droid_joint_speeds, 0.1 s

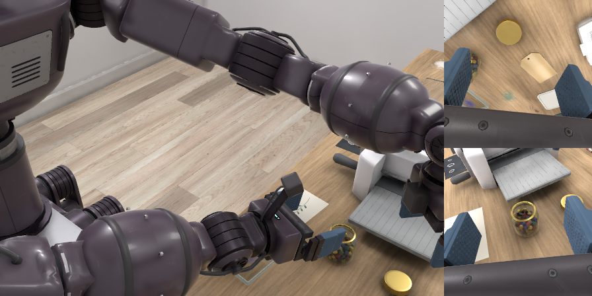R joints 97 29 -85 77 99 4 161, 740 195 128, 34 91 -23, 94 -34 0, 94. L joints 95 35 -36 32 55 -93 57, 895 272 136, 2 0 -100, 72 -69 2, 94. Torso joints 140. Camera 970 -317 658, -52 63 -58, 77 63 0

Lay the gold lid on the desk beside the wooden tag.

done
